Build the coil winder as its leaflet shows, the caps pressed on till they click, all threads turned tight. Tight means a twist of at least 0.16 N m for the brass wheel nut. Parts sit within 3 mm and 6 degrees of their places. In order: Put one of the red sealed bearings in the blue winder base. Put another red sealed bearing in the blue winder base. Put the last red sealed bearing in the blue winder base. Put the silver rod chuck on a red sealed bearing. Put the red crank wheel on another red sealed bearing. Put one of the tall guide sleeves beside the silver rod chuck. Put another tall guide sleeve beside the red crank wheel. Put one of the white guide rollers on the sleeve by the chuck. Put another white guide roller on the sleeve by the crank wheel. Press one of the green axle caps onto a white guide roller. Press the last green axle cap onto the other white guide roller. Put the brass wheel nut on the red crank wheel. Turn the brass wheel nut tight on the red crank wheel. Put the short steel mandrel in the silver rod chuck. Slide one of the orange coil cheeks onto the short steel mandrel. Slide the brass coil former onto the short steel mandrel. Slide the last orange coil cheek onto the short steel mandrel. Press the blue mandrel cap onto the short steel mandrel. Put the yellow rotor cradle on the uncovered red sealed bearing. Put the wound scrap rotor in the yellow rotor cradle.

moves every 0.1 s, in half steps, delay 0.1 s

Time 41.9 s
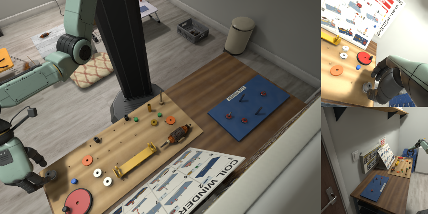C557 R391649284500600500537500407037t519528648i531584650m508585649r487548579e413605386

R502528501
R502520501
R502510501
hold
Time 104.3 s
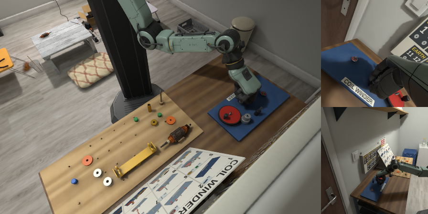C557 R580656361502600497566496425006t520543648i531569650m508567651r487552568e483620425

hold
R501504503
R502506501
R500506500
R501506503
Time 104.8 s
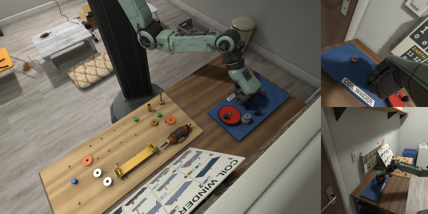C557 R580656361502600497566496425006t520543648i531569650m508566650r487552568e483620424

R504504506
R506502505
R502504501
R499504502
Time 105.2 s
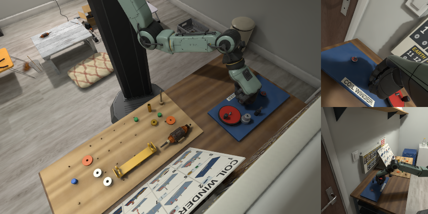C557 R580656361502600497566496425006t519542648i531568650m508566650r487552568e483620424

R499506502
hold
R499508502
R502508501
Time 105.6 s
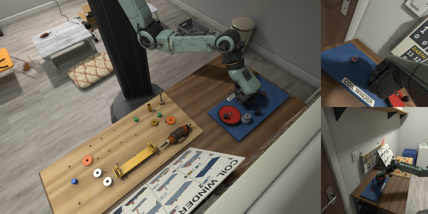C557 R580657361502600497566496425006t519542648i531568650m508566650r487552568e483620424

R504504502
R501504503
hold
R499506502
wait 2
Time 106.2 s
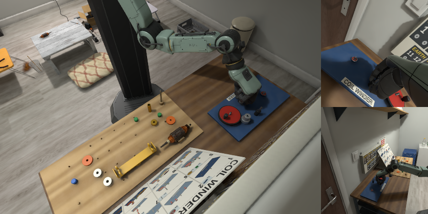C557 R580657361502600497566496425006t519542648i531569650m508566650r487552568e483620424

R502506501
R506504501
hold
R508502502
R506500501
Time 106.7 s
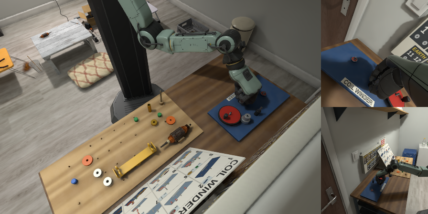C557 R580656360502600497566496425006t519542648i531568650m508566650r487552568e484620424

R503502499
R500502500
R500504500
hold
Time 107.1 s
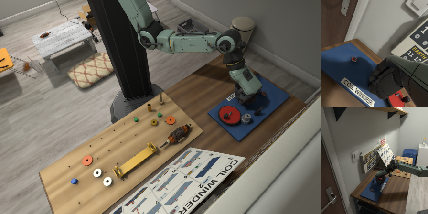C557 R580656360502600497566496425006t519542648i531568649m508566650r487552568e483620424

R502506501
R504506500
R505502498
R503502499
R500504500
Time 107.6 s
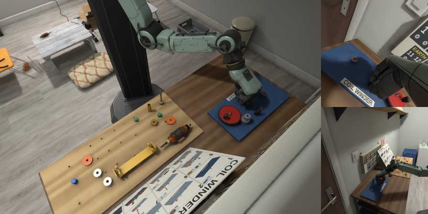C557 R580656360502600497566496425006t519541648i531567649m508566650r487552568e484620424

hold
R500506500
hold
R501506498
R503504495
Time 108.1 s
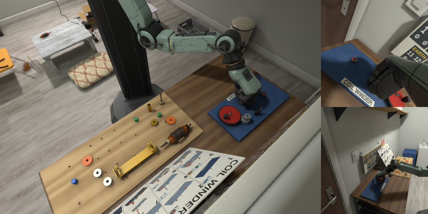C557 R580657360502600497566496425006t519541648i531567649m508566650r487552568e483620424

hold
R504502495
R501500494
R497502496
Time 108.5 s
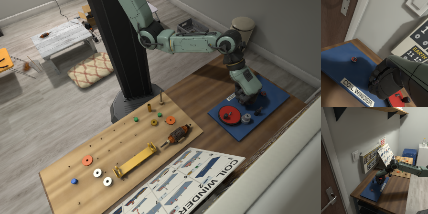C557 R580656360502600497566497425006t519541648i531567649m508565650r487552568e484619424

hold
R499504497
hold
R499506497
R500504496
R498502495
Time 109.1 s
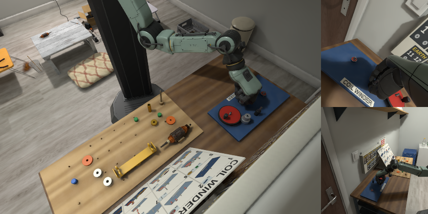C557 R580657360502600497566496425006t519541648i531567649m508565650r487552568e483620424

R497502496
R497504496
R496506498
hold
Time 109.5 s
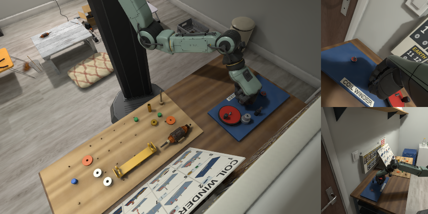C557 R580657360502600497566496425006t520541648i531567649m508565650r487552568e483620424

R499508497
R497506496
R495504496
hold
R495504496500500500500
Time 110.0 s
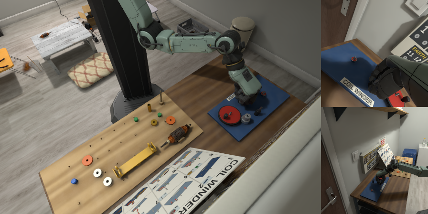C557 R580657360502600497566496425006t520541648i531568649m508565650r487552568e483620424

hold
Rt501513496i498494498m500497498
Rt500506498i499497499m500499499
R497502496t500499500i500499500m500500501
Ri501500500m500500501
Rt500499500i500501500m500501500
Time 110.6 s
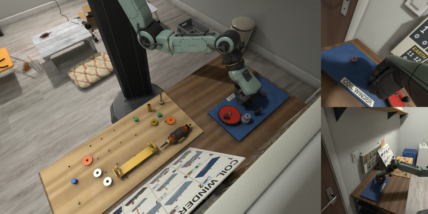C557 R580656360502600497566496425008t520540648i531569650m508566651r487552568e483620424

hold
Rt500499500i499502500m500502500
R499498497t500495500i499505500m500506500r500499502
Rt499490499i500510499m500512499r500498506
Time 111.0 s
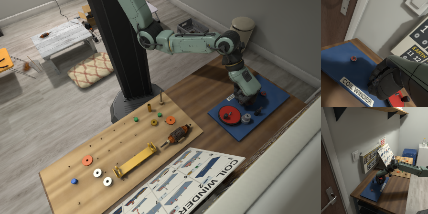C557 R579657360502600497566496425012t520538649i531572650m508568650r487552568e483620424

R500488500t499489500i500512500m500514500r500499506
R500476500t500493500i500508500m500511500r500499507
R500460500t500498500r500499506
R496450498r500498505
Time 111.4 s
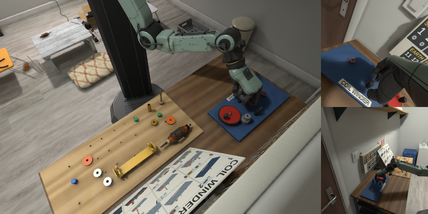C557 R579653359502600497566496425036t519528648i531583650m508583650r487550576e483620424

R470454484500502500500t500501500
R432470466500506500500
R412484456502510501500
R408494452502512501500
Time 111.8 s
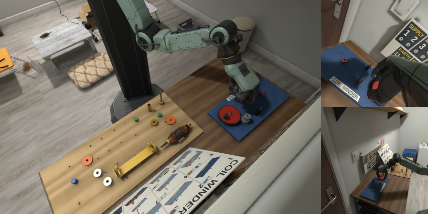C557 R569645354503600497564496423036t519529648i531584650m508584650r487548579e481620422

R406498451501512503500
R408500452501512503500
R408500452501514503500
R408500452499514502500
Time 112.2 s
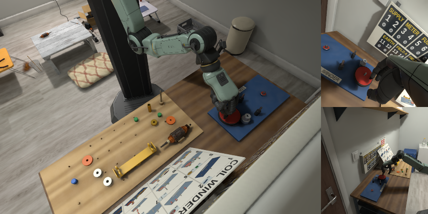C557 R549644344502600497556497417036t519529648i531584650m508584650r487548579e471623422

R407500454500514500500
R408500452502516501500
R408500452501518503500
R408500452501516503500
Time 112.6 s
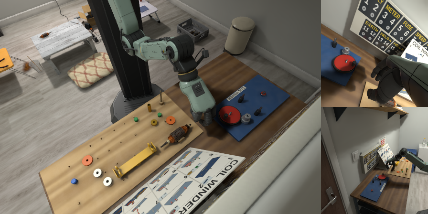C557 R528644333502600498546497411036t519529648i531584650m508584650r487548579e464625421

R408498452501516503500
R408498452499518502500
R408500452499518502500
R408500452501516503500
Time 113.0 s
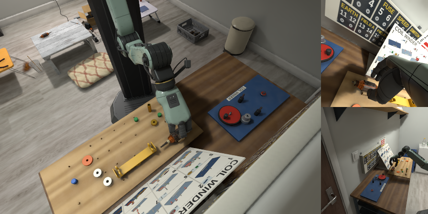C557 R507643322501600498534498406036t519529648i531584650m508584650r487548579e458626419

R409498453501516503500
R408498452499516502500
R408498452500516500500
R407500454500518500500
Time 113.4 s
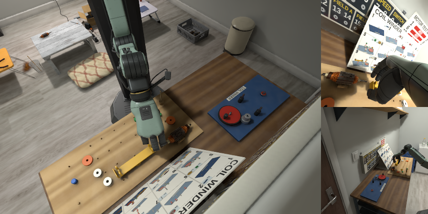C557 R488643313500600499524499403036t519529648i531584650m508584650r487548579e454625415

R408500452499516502500
R408498452501514503500
R408498452501514503500
R408498452499514502500
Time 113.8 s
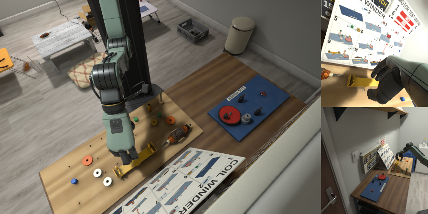C557 R465643301500600500510500401036t519529648i531584650m508584650r487548579e449623409

R408500452499514502500
R409502453500514500500
R416508458500512500500
R425514462499508502500
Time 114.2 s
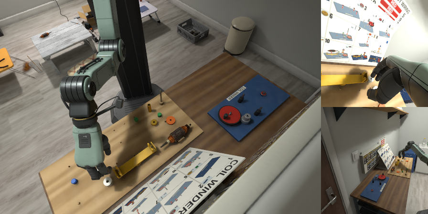C557 R444644290501600501500501400036t519529648i531584650m508584650r487548579e443619401

R445522472499506502500
R468528483497504501500
R487520494497502501500
R496508498
